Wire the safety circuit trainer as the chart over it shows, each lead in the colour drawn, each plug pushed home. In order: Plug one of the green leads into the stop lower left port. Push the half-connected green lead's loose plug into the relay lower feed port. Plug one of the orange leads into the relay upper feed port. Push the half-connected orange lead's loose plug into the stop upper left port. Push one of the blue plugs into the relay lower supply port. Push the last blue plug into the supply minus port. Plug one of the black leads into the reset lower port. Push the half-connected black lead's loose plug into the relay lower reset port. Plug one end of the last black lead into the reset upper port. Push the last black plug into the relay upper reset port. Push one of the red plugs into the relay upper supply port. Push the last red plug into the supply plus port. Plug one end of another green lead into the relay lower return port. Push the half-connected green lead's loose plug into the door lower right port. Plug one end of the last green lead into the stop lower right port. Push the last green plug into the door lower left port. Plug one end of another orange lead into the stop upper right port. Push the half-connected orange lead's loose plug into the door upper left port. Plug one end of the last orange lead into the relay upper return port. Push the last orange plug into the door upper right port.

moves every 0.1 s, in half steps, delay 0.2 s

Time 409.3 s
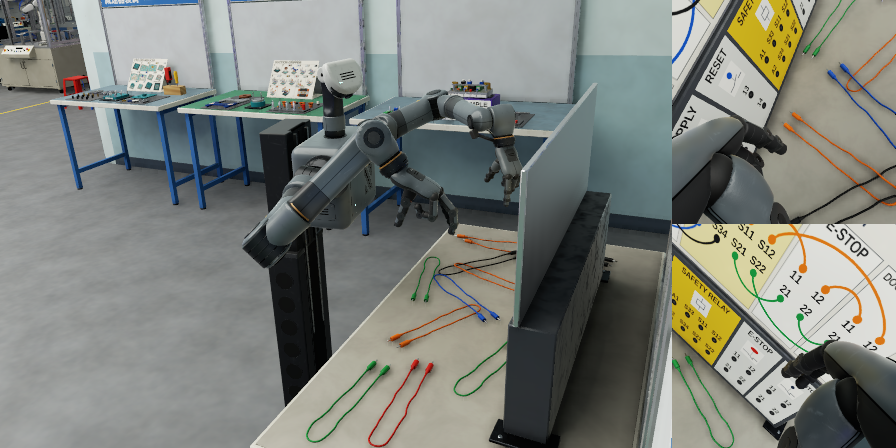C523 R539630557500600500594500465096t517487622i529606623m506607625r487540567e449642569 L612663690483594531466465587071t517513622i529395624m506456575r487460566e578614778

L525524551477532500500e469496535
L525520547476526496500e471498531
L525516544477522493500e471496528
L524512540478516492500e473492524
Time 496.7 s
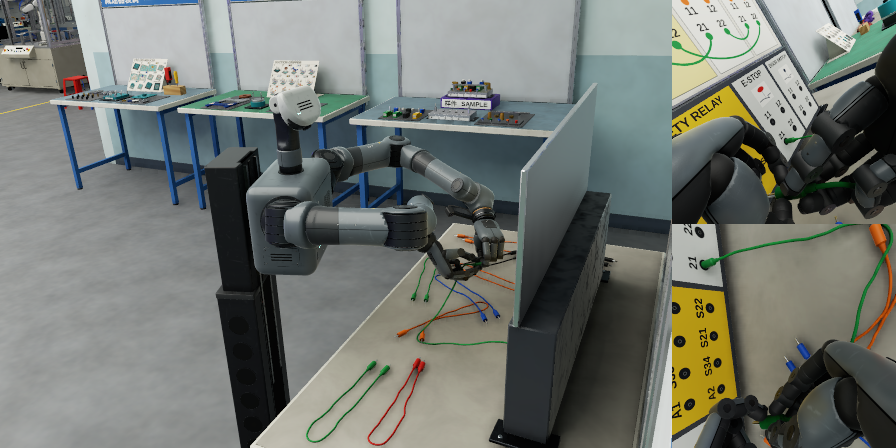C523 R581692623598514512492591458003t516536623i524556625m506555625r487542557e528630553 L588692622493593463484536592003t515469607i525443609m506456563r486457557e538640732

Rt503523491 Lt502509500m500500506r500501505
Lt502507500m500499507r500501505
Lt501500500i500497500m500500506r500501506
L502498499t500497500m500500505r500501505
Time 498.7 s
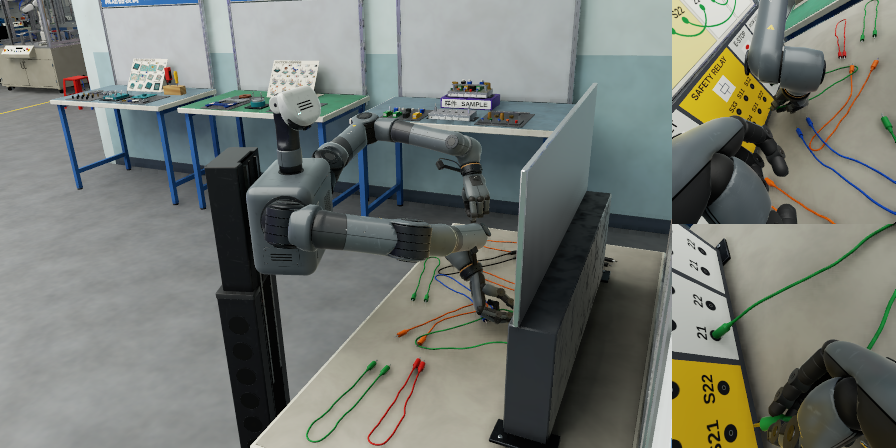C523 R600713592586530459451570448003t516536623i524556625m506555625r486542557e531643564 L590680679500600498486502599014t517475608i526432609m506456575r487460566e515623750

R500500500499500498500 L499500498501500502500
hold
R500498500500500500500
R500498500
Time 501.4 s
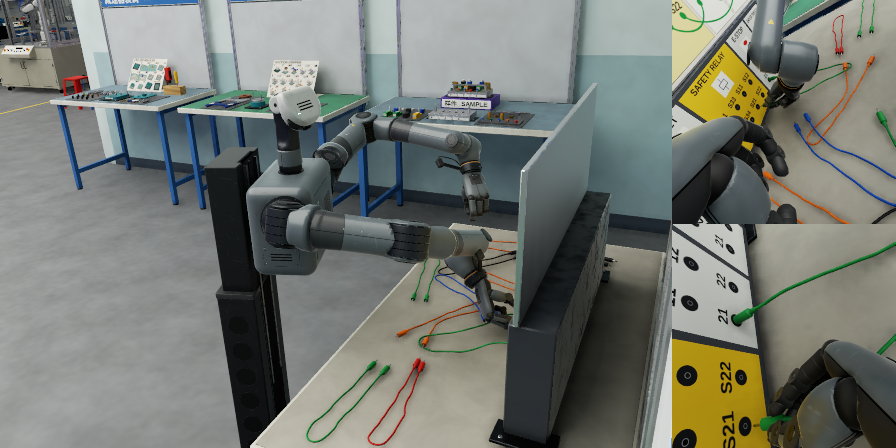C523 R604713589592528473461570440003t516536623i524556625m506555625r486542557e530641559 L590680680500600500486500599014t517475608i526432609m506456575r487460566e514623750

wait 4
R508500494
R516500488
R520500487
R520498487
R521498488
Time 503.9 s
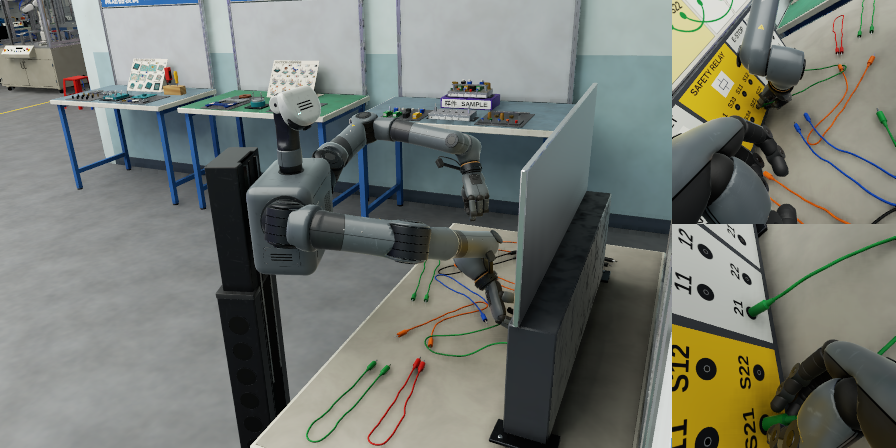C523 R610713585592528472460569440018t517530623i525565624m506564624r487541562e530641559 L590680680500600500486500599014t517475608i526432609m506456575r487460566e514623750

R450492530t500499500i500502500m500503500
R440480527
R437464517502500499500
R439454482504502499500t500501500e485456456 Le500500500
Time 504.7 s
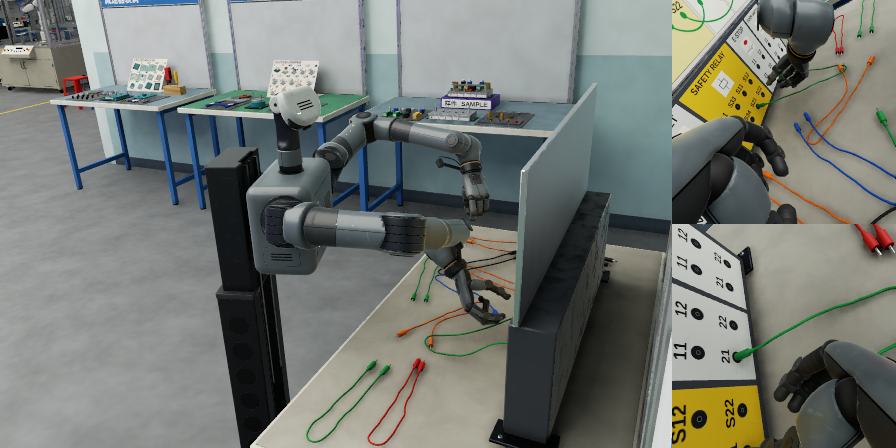C523 R589702584592528473461572442037t517520623i526573625m506573625r487540567e526632549 L590680681500600500486500599014t517475608i526432609m506456575r487460566e514623750

R453456402506504498500
R453458402506502495500
R450458402506502495500
R450458402506504495500e386464437
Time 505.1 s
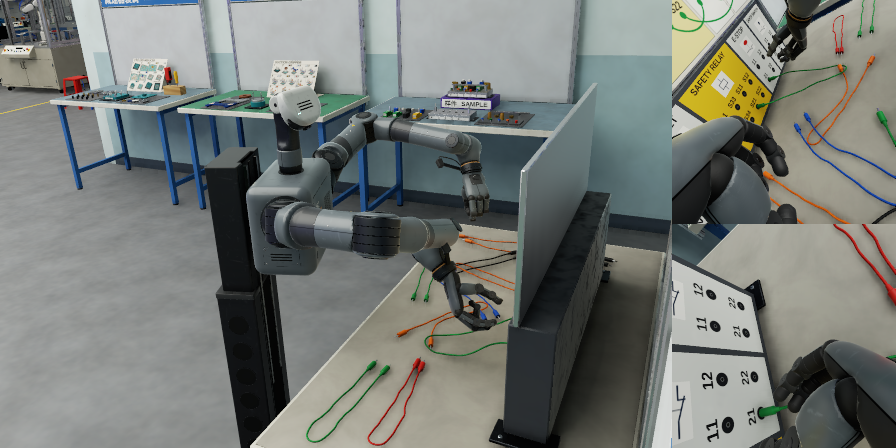C523 R578693563592527472462576447036t517520623i526573625m506573625r487540567e511623529 L590680680500600500486500599014t517475608i526432609m506456575r487460566e514623750

R450458402505504496500e376468447
R451458403505502496500e367476458 Le499492498
R454460406506502498500
R462466423505504496500
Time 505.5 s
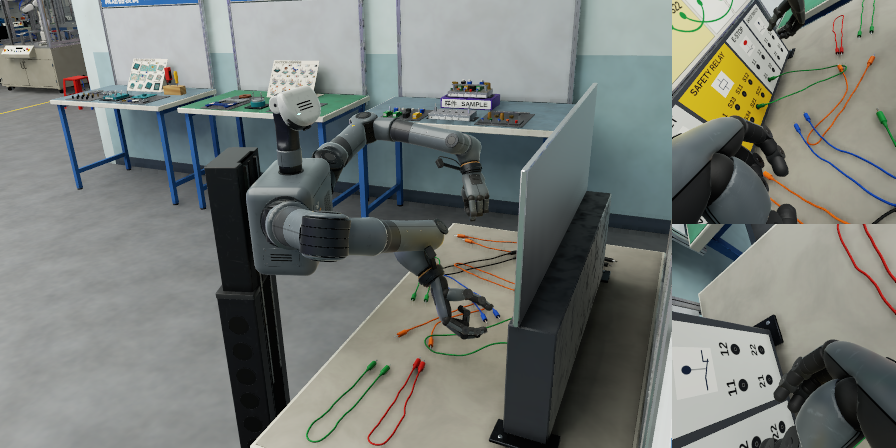C523 R567684542593525472464579451036t517520623i526573625m506573625r487540567e486616515 L590680680500600500486500599014t517475608i526432609m506456575r487460566e514623750

R472476446503502498500
R486486470
hold
hold
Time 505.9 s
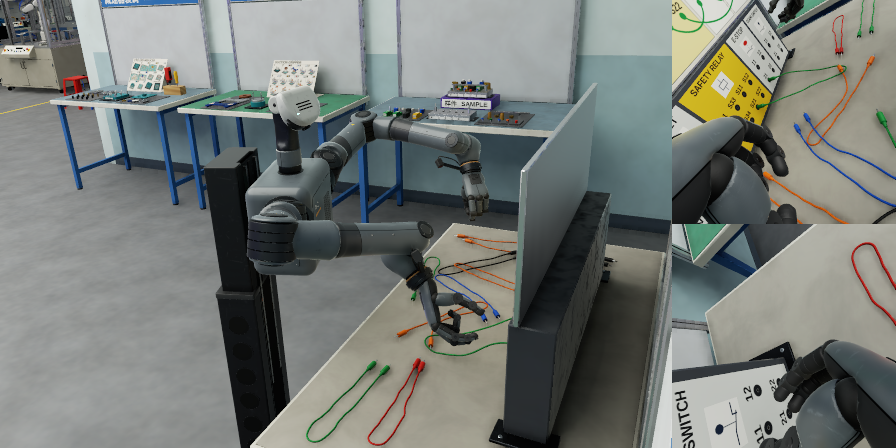C523 R559678528593524472465582455036t517520623i526573625m506573625r487540567e462614511 L590680680500600500486500599014t517475608i526432609m506456575r487460566e514622750

L500500500
R500500503 L502500496
R507500522500498500500 L515506483500504500500
R519500546500494500500 L531514465500508500500
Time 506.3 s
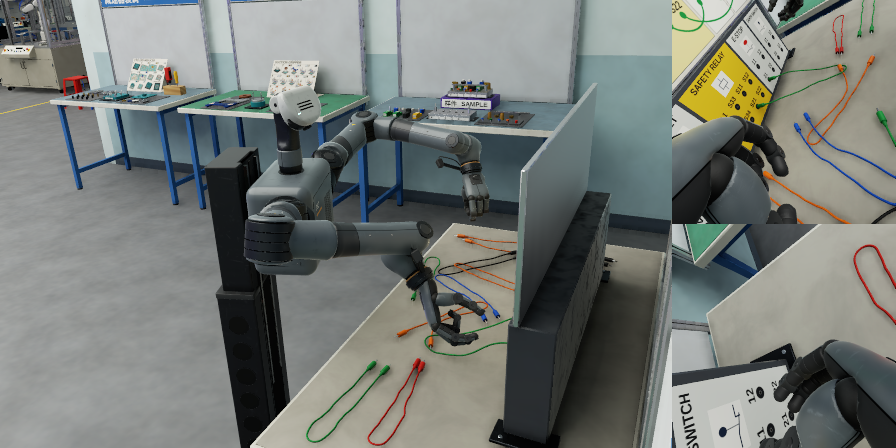C523 R559678528593524472465582455036t517520623i526573625m506573625r487540567e460614511 L590680680500600500486500599014t517475608i526432609m506456575r487460566e514622750

R533502576500488500500 L553532445500510500500
R540502596500486500500 L569546430500512500500
R538502593500486500500e586494518 L571558426500514500500
R530502576500488500500e568490518 L567566426502512499500
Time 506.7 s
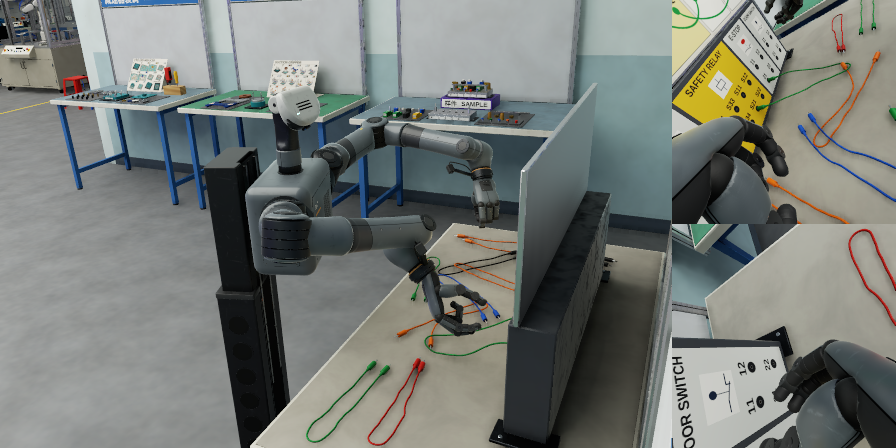C523 R564678540594524477468582452036t517520623i526573625m506573625r487540567e469613511 L598685672499600500492500600014t517475608i526432609m506456575r487460566e523627745

R515498544500492500500 L559572433500512497500
R504498518 L557578437500512497500
L554586439500510497500e551550406
L550586445500510497500e541546401
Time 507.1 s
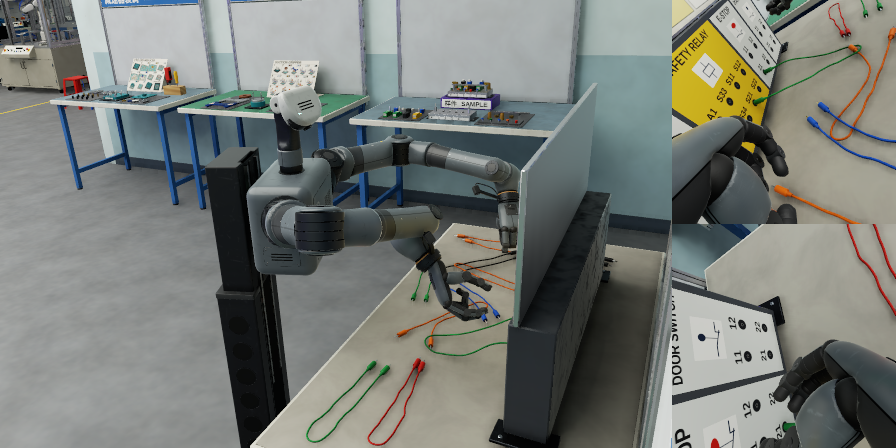C523 R570678553596524484471582450036t517520623i526573625m506573625r487540567e483612515 L611697658499600500500500600014t517475608i526432609m506456575r487460566e540638729

L542572456500508497500e529540411
L528554470e519532431
L514526486500502497500e507514464
Le504502489
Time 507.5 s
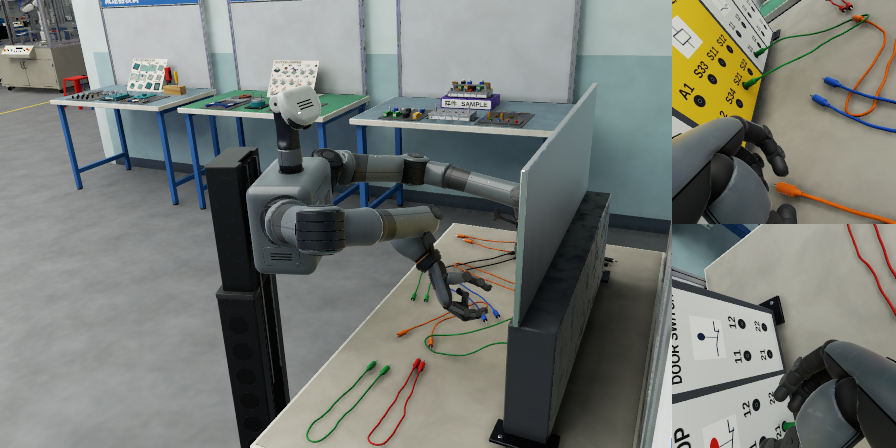C523 R570678553596524484471582450036t517520623i526573625m506573625r487540567e484612515 L621715646499600500508500600014t517475608i526432609m506456575r487460566e549648708

L500500500
hold
L498504501t500498500i500502500
L483524508t500495500i499505500
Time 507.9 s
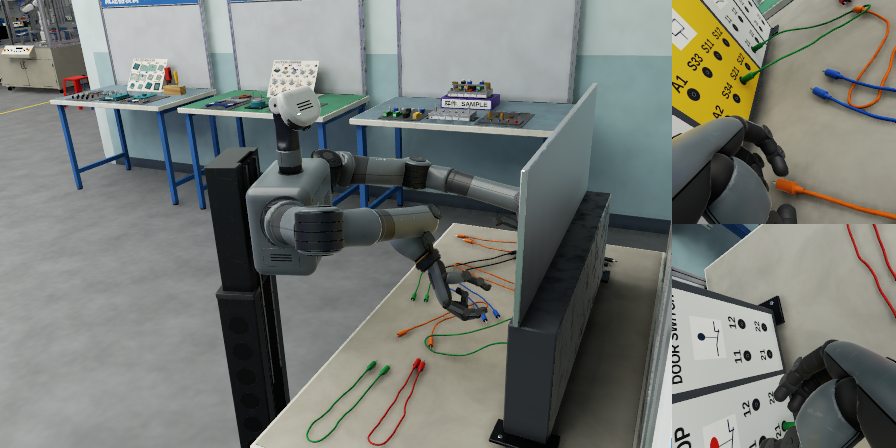C523 R570678553596524484471582450036t517520623i526573625m506573625r487540567e484613515 L623718645500600500508500600014t517475608i526432609m506456575r487460566e550650704

L469544512t500497500i500502500
L473550511t500498499i500502499
L489542506t500501500i500501500
L498524501
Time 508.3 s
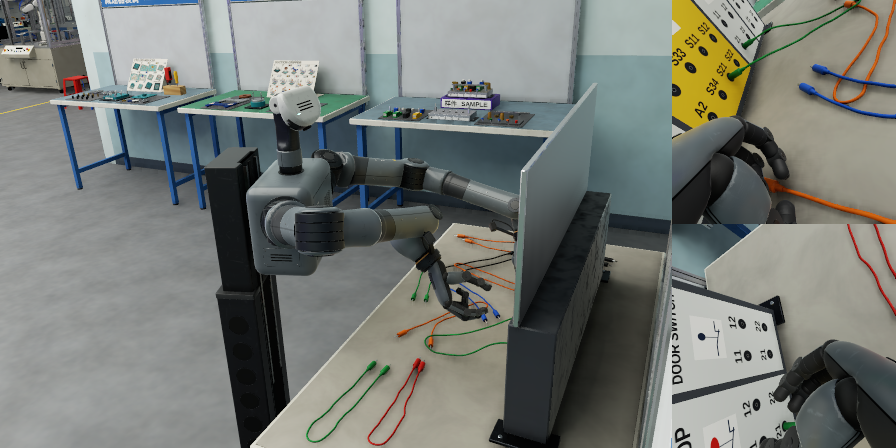C523 R570678553596524484471582450036t517520623i526573625m506573625r487540567e484613515 L619724646500600500508500600009t517472608i526435609m506456575r487460566e549652708

Lt501497499i500504499m500500498r500500498
Lt500500501i500499501m500500501r500500501
Lt500497499i500502499m500500499r500500499
L500504500t500494499i499505499m500500497r500500497
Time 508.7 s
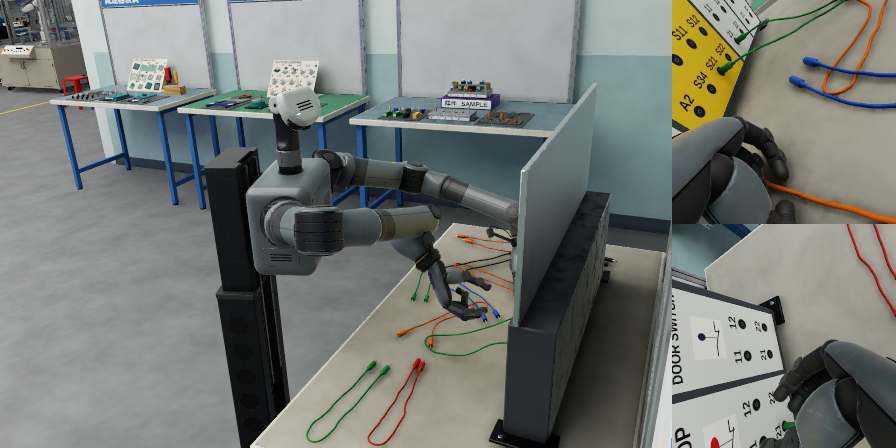C523 R570678553596524484471582450036t517520623i526573625m506573625r487540567e484613515 L618728646500600500508500600007t518471607i525438608m506456574r487460566e548655708

L500508500r500500497
L500510500m500500497r500500497
Li500500501m500500497r500500497
Lt500500501m500500497
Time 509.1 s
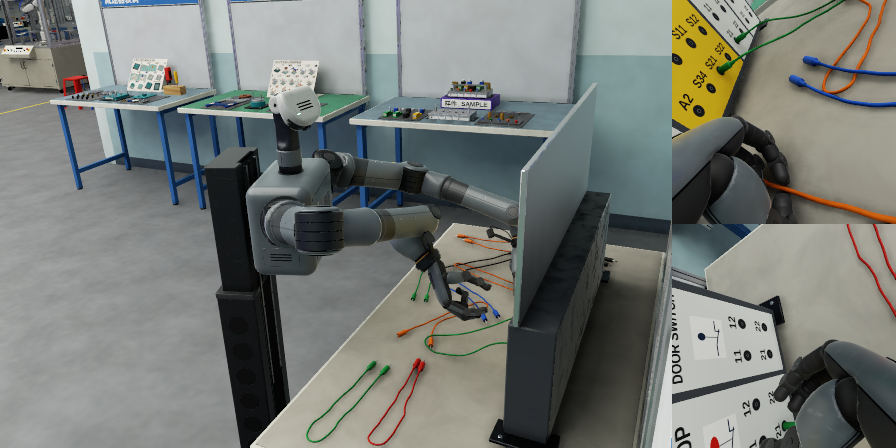C523 R570678553596524484471582450036t517520623i526573625m506573625r487540567e484613515 L618728646500600500508500600000t518466605i525443606m506456571r487460563e548655708

Lt500501502m500500497r500500497
Li500499502r500499499
Li500500502m500500501r500499501
Lt500498500i500503500m500500501r500499501
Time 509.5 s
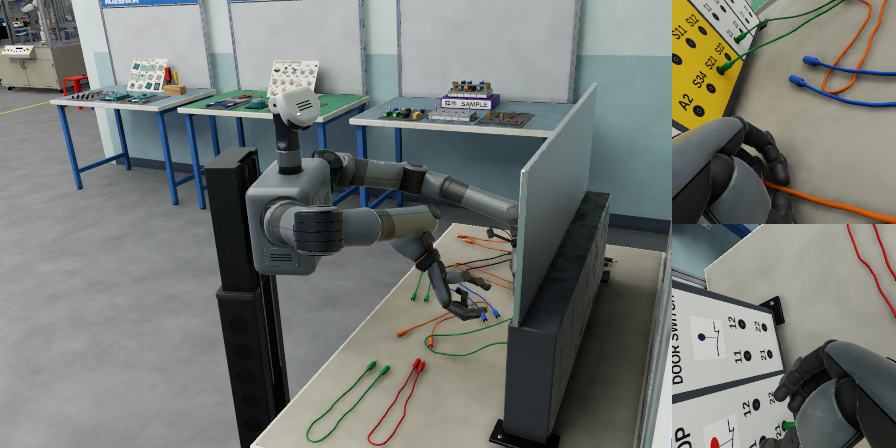C523 R569678553596524484471582450036t517520623i526573625m506573625r487540567e484613515 L618728646500600500508500600000t518465605i525443606m506456568r487460560e548655707

Lt501494498i500506498m500500499r500499499
Lt501493498i500506498m500500497r500499498
L498506501t501494498i500505498r500499497
L498496501t500495499m500500498
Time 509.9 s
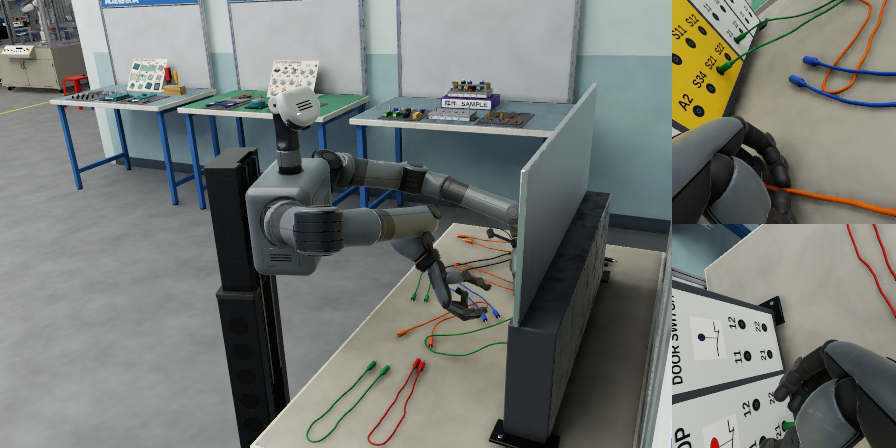C523 R569678553596524484471582450036t517520623i526573625m506573625r487540567e484613515 L618729646500600500508500600000t518462605i525447606m506456567r487458560e548655707

L497486502500496500500t500495499i499504499m500499498r500499498
L485472504499486498500t500494499i499505499
L471466508502474499500e478466571
L453474515502460499500t500493497i499506497m500500499e467454587
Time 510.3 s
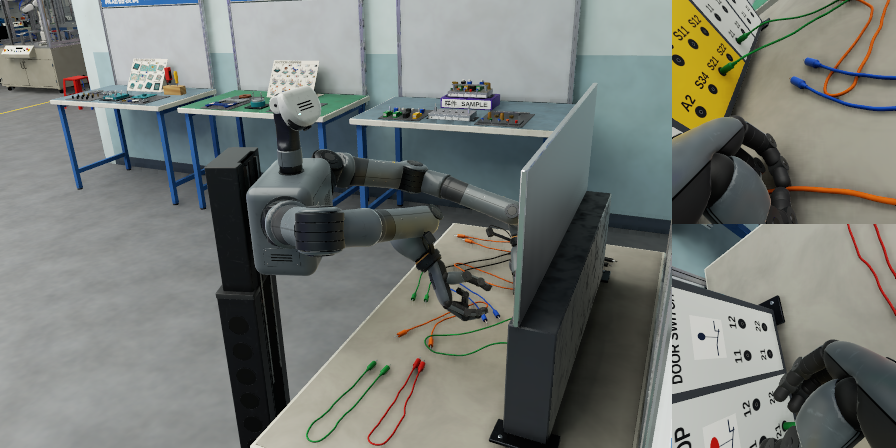C523 R570678553596524484471582450036t517520623i526573625m506573625r487540567e484613515 L618727647500600500506500600000t518460605i525447607m506455564r486457557e548654709

L440484517499450498500i499507497e460450588
L434494519498444501500
L433496515498444501500
L430502515498444501500t501492496i499507496e450490560
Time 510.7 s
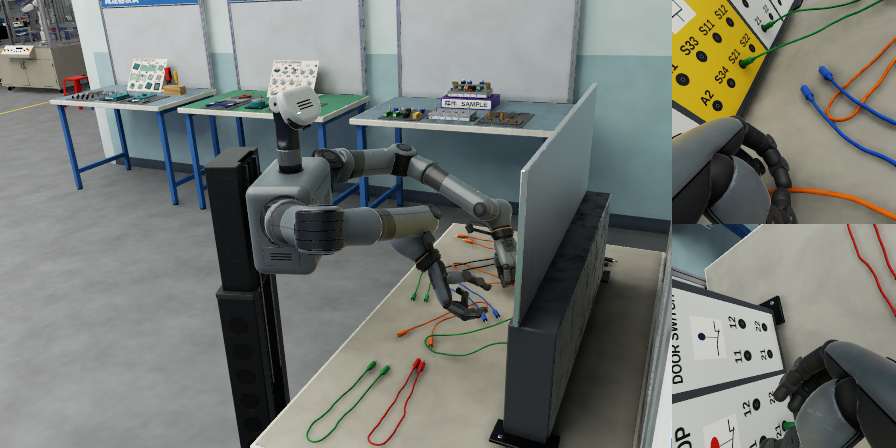C523 R570678553596524484471582450036t517520623i526573625m506573625r487540567e484612515 L607722650501600501475499597000t518460606i524448608m506455563r486457557e541645726

Re496508498 L430506512497446500500e445516554
L442514510499452498500
L458520508499462498500
L478522507500478500500
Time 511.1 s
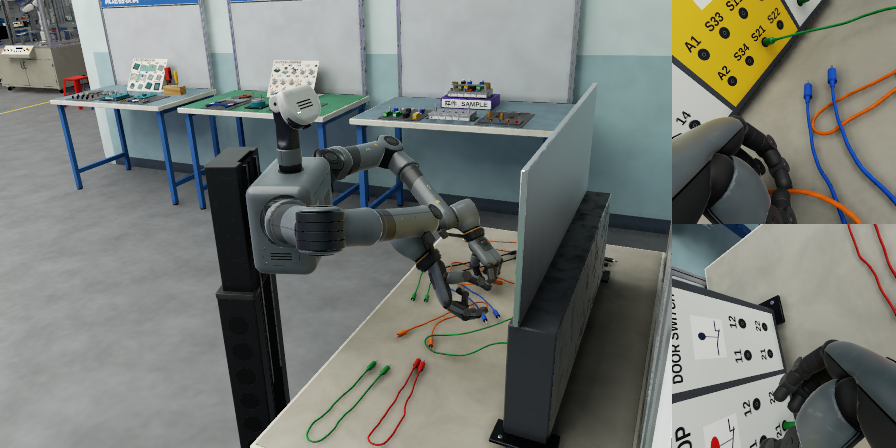C523 R570678553596524484471582450036t517520623i526573625m506573625r487540567e484612515 L593723653500600500439500579000t518460607i524448608m506455563r486457557e531642740

L492522503500492500500
L500514500
hold
L500500500
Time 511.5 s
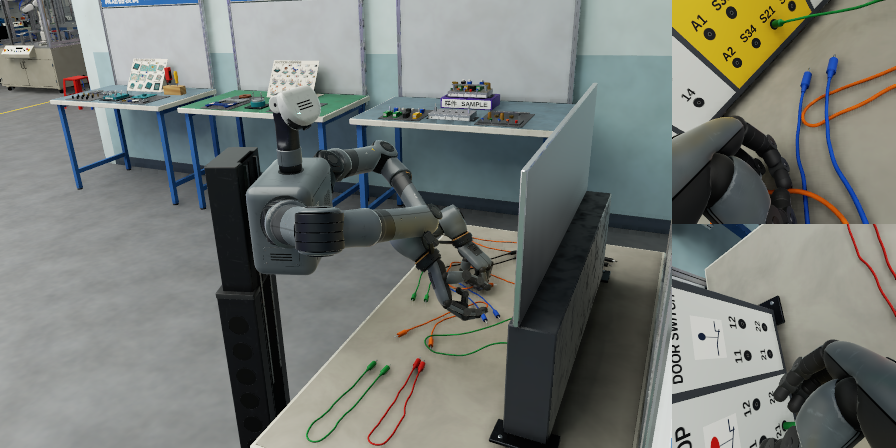C523 R570678553596524484471582450036t517520623i526573625m506573625r487540567e484613515 L589727654501600500429500570000t518460607i524448608m506455563r486457557e526647743

hold
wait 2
Lt501496498i500503497m500500502r500501501
Lt500507502i501491500m500500506r500501504
Lt500517502i502480501m500501508r500501507
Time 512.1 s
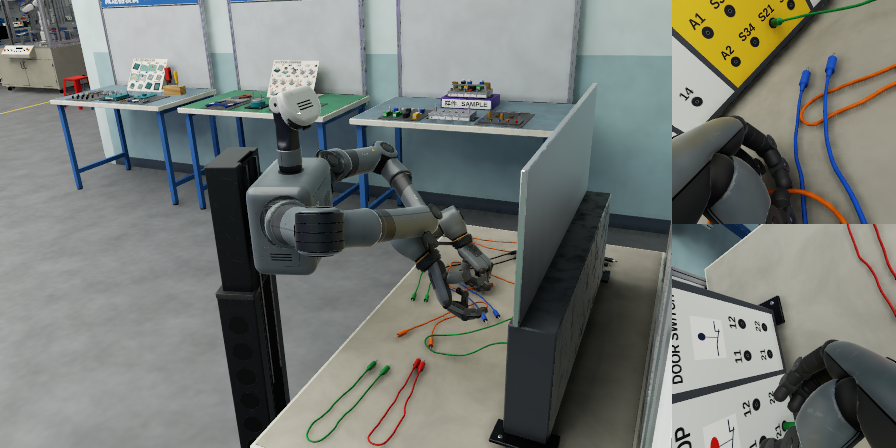C523 R570678553596524484471582450036t517520623i526573625m506573625r487540567e484613515 L589727654501600500429500570000t518460607i524448608m506455563r486457557e526648743

Lt500520502i502479501m500500506
Lm500500506r500501505
Lt499508500m500500504r500502504
Lt500503499r500501503
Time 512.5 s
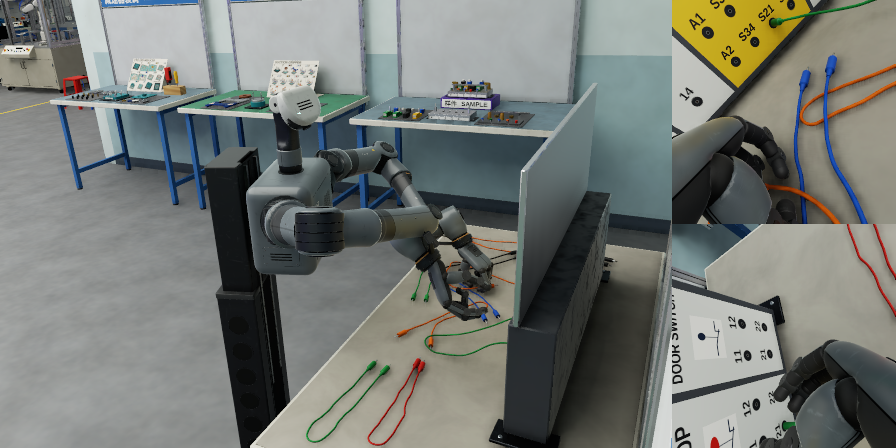C523 R570678553596524484471582450036t517520623i526573625m506573625r487540567e484613515 L589727654501600500429500570014t518474608i526431609m506456571r487458563e526648743

hold
L500490500
L500476500
L510458500500506500500
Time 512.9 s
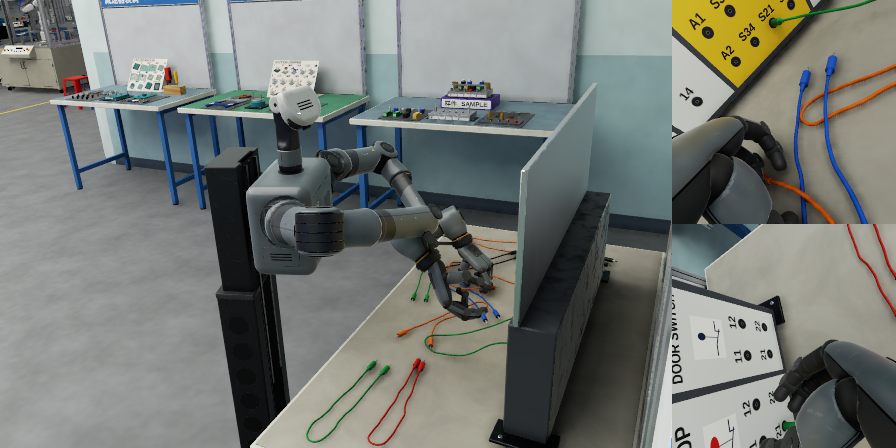C523 R570678553596524484471582450036t517520623i526573625m506573625r487540567e484613515 L589727654501600500429500570024t517481608i527426609m506456575r487460567e526648743

L524444499500518500500
L547454498501532502500
L564478497500544503500
L570494495500548503500
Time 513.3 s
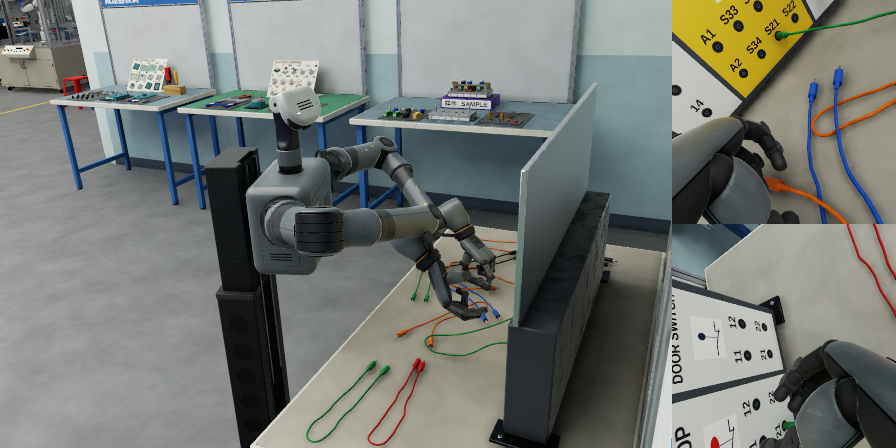C523 R570678553596524484471582450036t517520623i526573625m506573625r487540567e484613515 L591719654501600500433501574024t518481607i527426609m506456575r487460567e527642743

L563504496500544500500
L545510495500536500500
L522508498
L504502499500506500500
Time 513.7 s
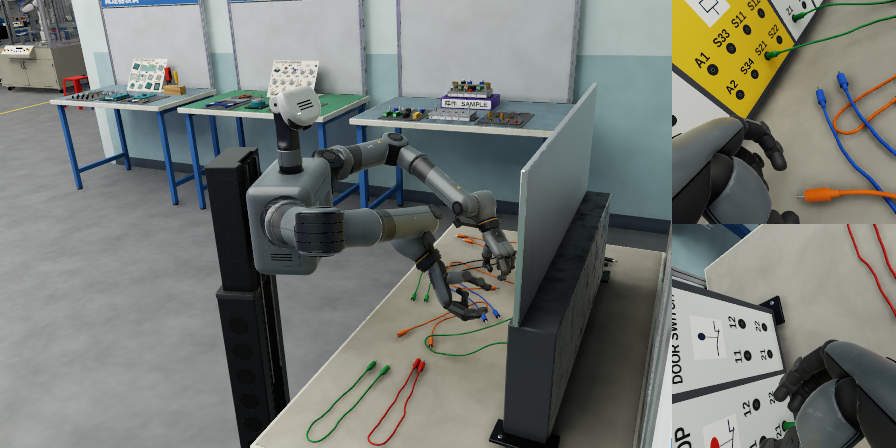C523 R570678553596524484471582450036t517520623i526573625m506573625r487540567e484613515 L605717653500600500460500592024t518481607i527426609m506456575r487460567e536639734

hold
hold
L488514497500502500500t500496500i500504500
L478526492500504500500t500495500i500505500
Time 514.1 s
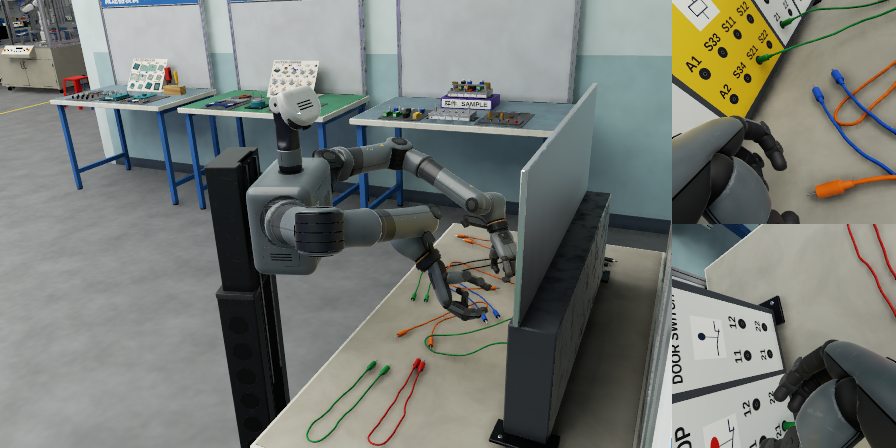C523 R570678553596524484471582450036t517520623i526573625m506573625r487540567e484613515 L608718653500600500469500595024t518481607i527426609m506456575r487460567e538641731

L473536491500504500500
L477538493500504500500i500505500
L486536496e502510496
L494528499500502500500t500499500e503506495
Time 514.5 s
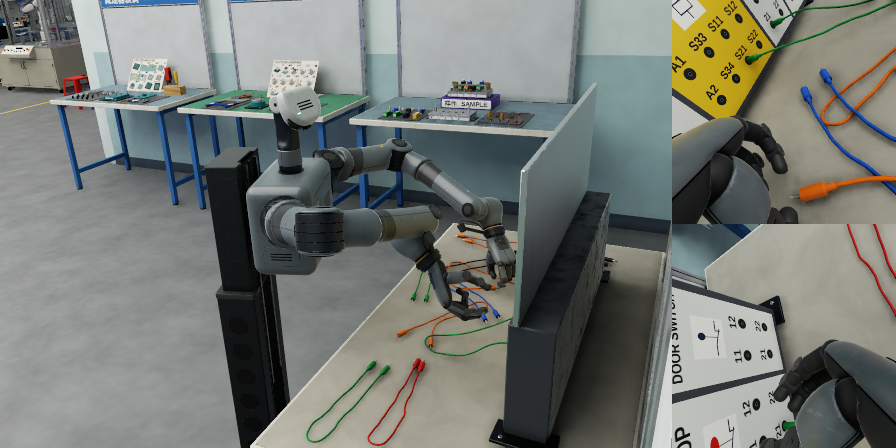C523 R570678553596524484471582450036t517520623i526573625m506573625r487540567e484613515 L604722652500600500470500596017t518477607i526430609m506456575r487460567e538643732

L500516500t500502500i500501500
Lt500499499i500503499m500500499r500500499
Lt500495499i500505499m500500497r500500497
Lt500493499i499507498
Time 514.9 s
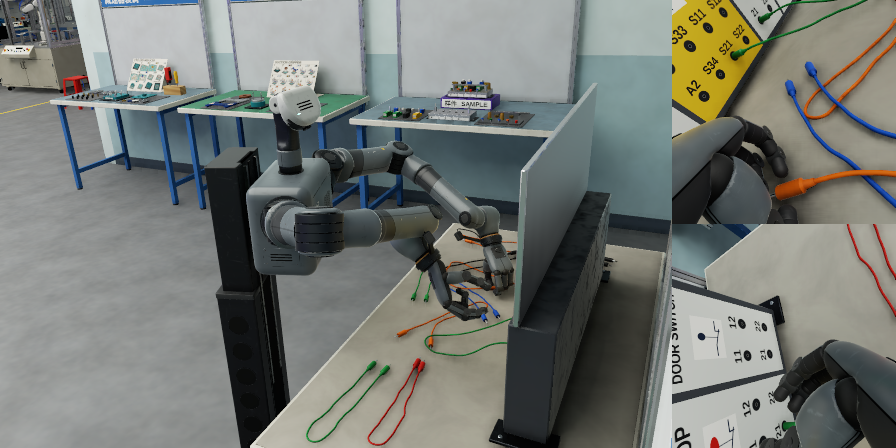C523 R570678553596524484471582450036t517520623i526573625m506573625r487540567e484613515 L602728651500600500472500596014t518476607i526434608m506456575r487460567e538645731

Lt500493498i499506498m500500497r500500497
Lt501493498i500506498m500500497r500500497
L498500501t501494499i500505499m500500497r500500497
L500490500i500504500m500500497r500500497
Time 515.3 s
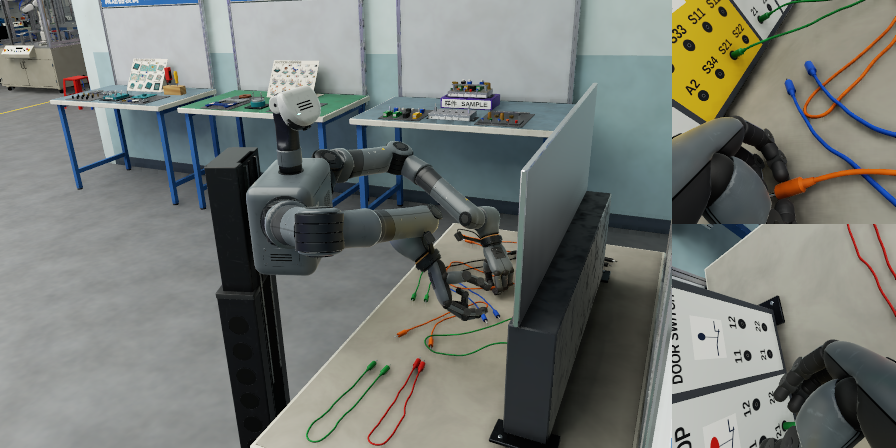C523 R570678553596524484471582450036t517520623i526573625m506573625r487540567e484613515 L602728651500600500472500596005t518470606i525441606m506456572r487459564e538645731

L500474500t500495499i499505499m500500497r500500497
L497448502500502497500t500494499i499506498m500500497
L494422505498502494500t500493498i499507497m500500497r500499497
L489396506498504491500t501493498i499508497m500500497
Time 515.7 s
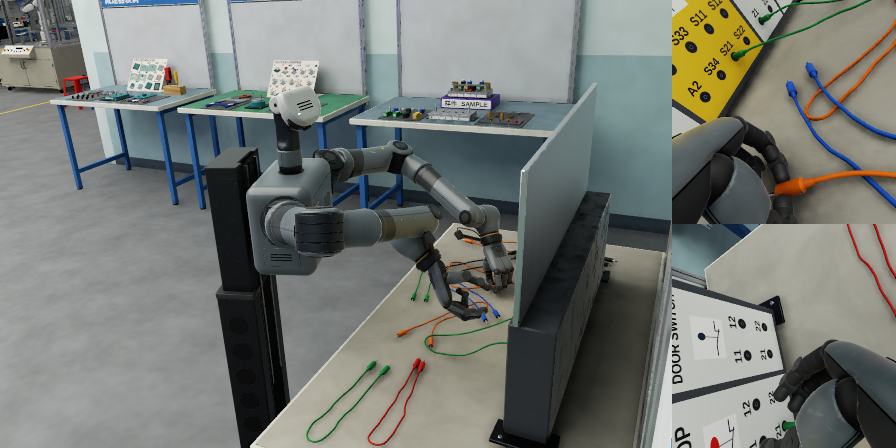C523 R570678553596524484471582450036t517520623i526573625m506573625r487540567e484613515 L602726651500600500472500596001t518467606i525443607m506456568r487459560e538644731

L486382508498506491500t502493498m500499498e472440530
L485374510498508488500t502492497r500499499
L485374510498508488500i499508496
L485374510500508490500r500499499
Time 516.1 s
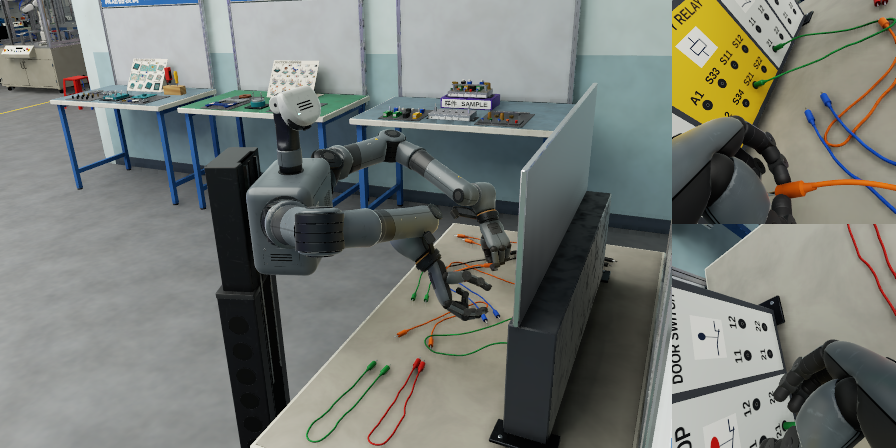C523 R570678553596524484471582450036t517520623i526573625m506573625r487540567e484613515 L601709652505600499475502597000t517466606i525444608m506456564r487458557e533634738

L486372511500508490500
L486372511498508488500
L485372510498508488500
L483372511496506485500e466458512
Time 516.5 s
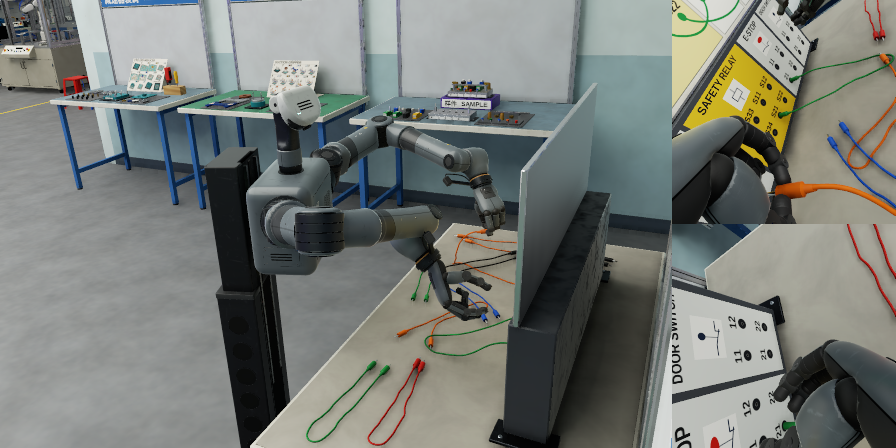C523 R570678553596524484471582450036t517520623i526573625m506573625r487540567e484613515 L597679655515599498481505598000t516466606i525444608m506455564r486457556e526624743

L484374512495504481500
L483374514496502473500
L483374514495502468500
L483376514494500467500
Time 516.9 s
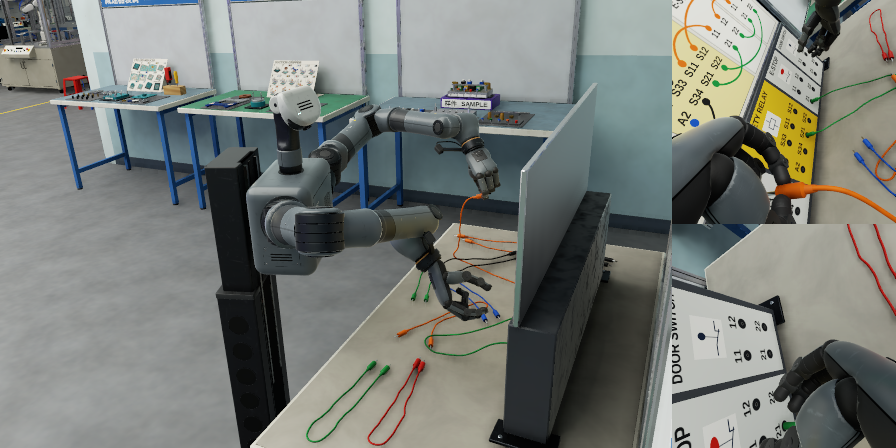C523 R570678553596524484471582450036t517520623i526573625m506573625r487540567e484613515 L594652657527596495486509599000t516466606i525444608m506455564r486457556e518616746

L484376512493500465500
L484376512493500465500
L484376512493500465500
L486380511494500467500
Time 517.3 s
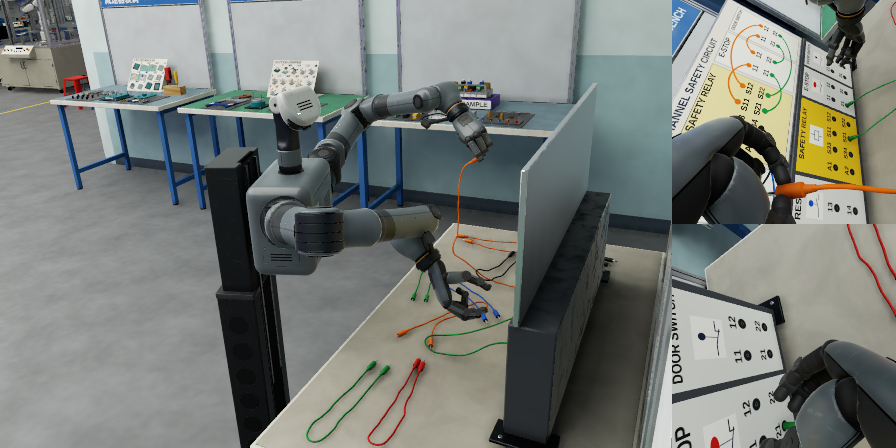C523 R570678553596524484471582450036t517520623i526573625m506573625r487540567e484613515 L592628660547588491489516598000t516466606i525444608m506455564r486457556e508611750

L490382510495500468500t503492497i499509495
L493386508495500471500
L497388502494500474500e511486491
L500390500496500475500e520484487
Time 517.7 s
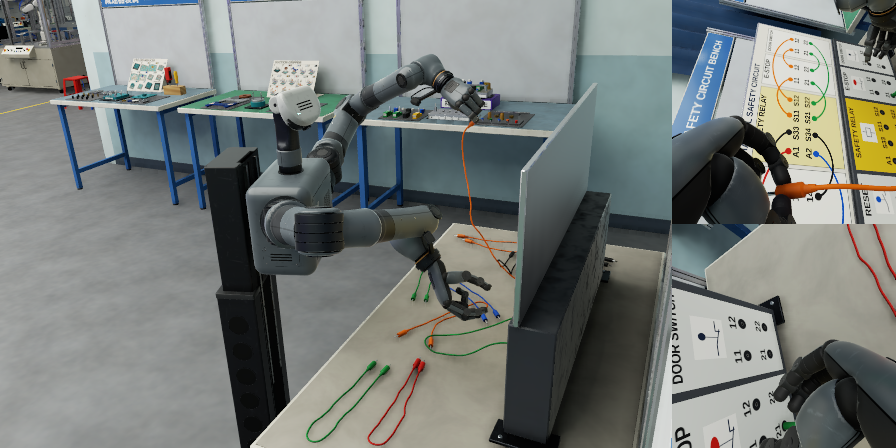C523 R570678553596524484471582450036t517520623i526573625m506573625r487540567e484613515 L589598663570570487495523597000t516466606i525444608m506455564r486457556e503609751

L499390498496500475500e526482482
L499390498497500477500
L500394500495500478500
L500414500495500481500
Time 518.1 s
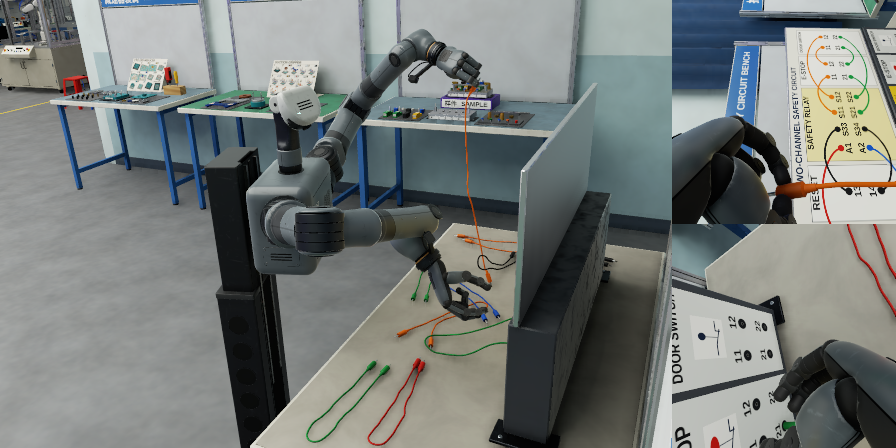C523 R570678553596524484471582450036t517520623i526573625m506573625r487540567e484613515 L589573663582556485500527596000t517466607i525444608m506455564r486457556e507606748

L498438501498500484500
L498466501
hold
hold
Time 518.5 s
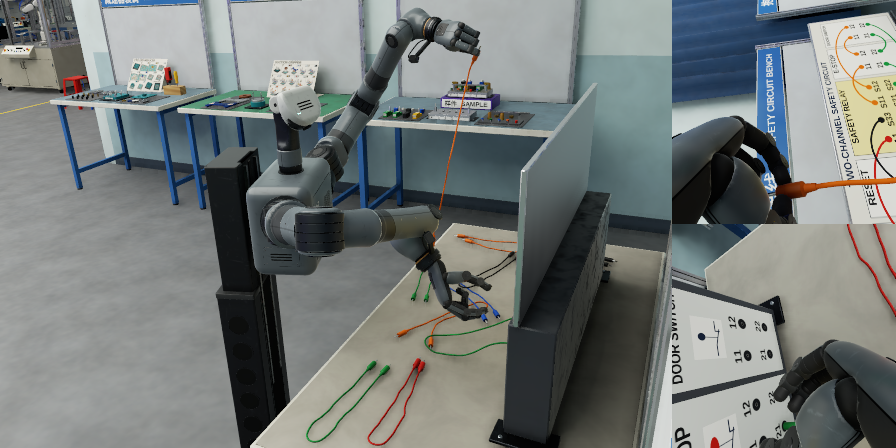C523 R570678553596524484471582450036t517520623i526573625m506573625r487540567e484613515 L589554663588544483504529596000t517466607i525444608m506455564r486457556e513603744

hold
hold
hold
L515504493
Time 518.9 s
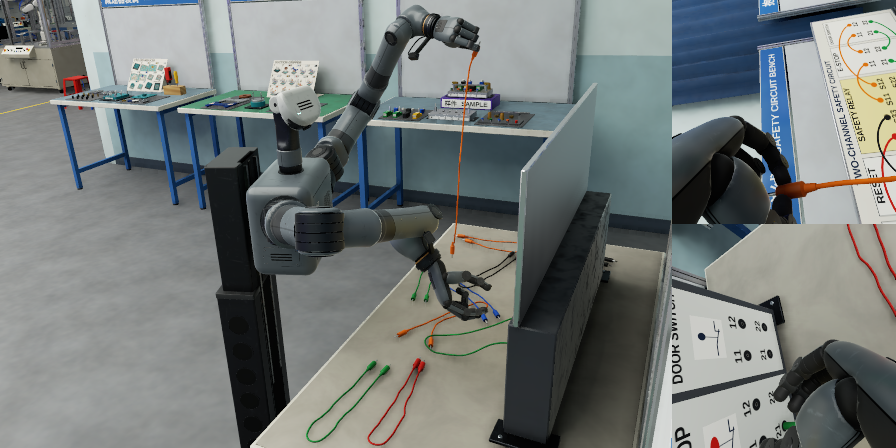C523 R570678553596524484471582450036t517520623i526573625m506573625r487540567e484613515 L589553663589543483504529596000t517466607i525444608m506455564r486457556e514603743

L534506488
L555512482
L569516478
L575516476e536498471
